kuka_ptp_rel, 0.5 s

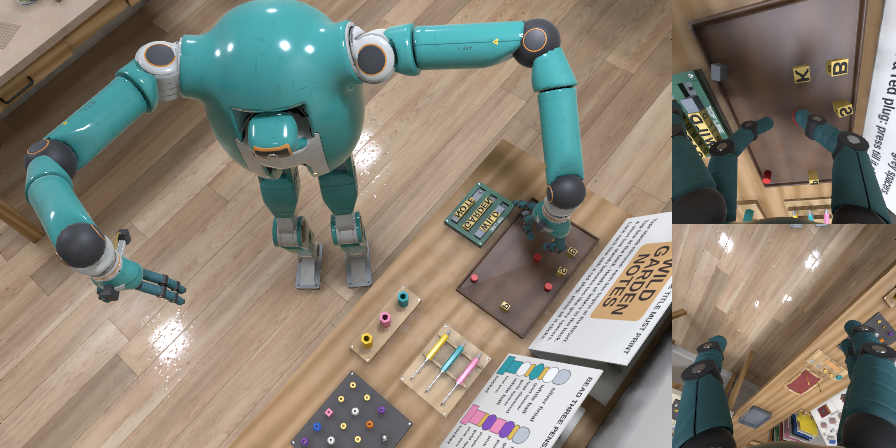R joints 98 55 -59 74 -84 110 132, 529 -228 339, 0 0 -100, 0 100 0, 126, tips 0 -75 146, 12 74 147, -12 74 147. L joints 49 102 -74 89 -72 59 29, 323 599 60, -2 -2 -100, 82 57 -3, 65, tips 0 21 145, 12 -104 128, -12 -19 147. Torso joints 486. Base. Camera 910 274 1361, -45 -11 -89, 0 99 -12

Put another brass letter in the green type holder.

R: PTP_REL {A1 0.01, A2 0.05, A3 0.02, A4 0.09, A5 0.02, A6 0.01, A7 0.05}
L: PTP_REL {A1 7.72, A2 -14.36, A3 -2.94, A4 -28.28, A5 3.67, A6 9.72, A7 -11.77}
L: GRIP(65.0)
